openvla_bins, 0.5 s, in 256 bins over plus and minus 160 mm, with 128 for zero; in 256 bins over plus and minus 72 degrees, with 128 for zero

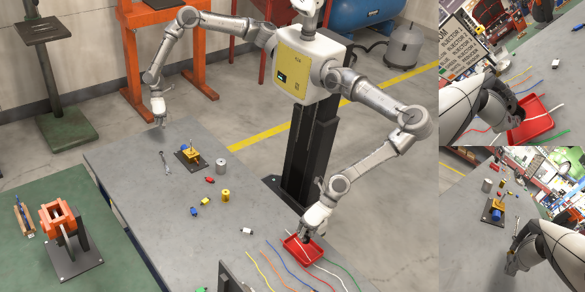R -283 -100 2041, -3 77 63, 19 63 -76, 0, tips 18 40 122, 19 62 124, 7 49 68, -12 47 60. L 323 327 1515, -3 77 63, 76 -39 51, 26, tips 15 -28 134, 26 -69 136, 6 -71 135, -11 -46 61. Base. Camera 1299, 3 -77 -63

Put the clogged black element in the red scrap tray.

128 128 128 128 128 128 0 128 128 128 128 128 128 128 128 128 128 128 128 128 132 131 128 128 127 28 128 128 128 128 128 128 128 128 128 128 128 128 128 128 128
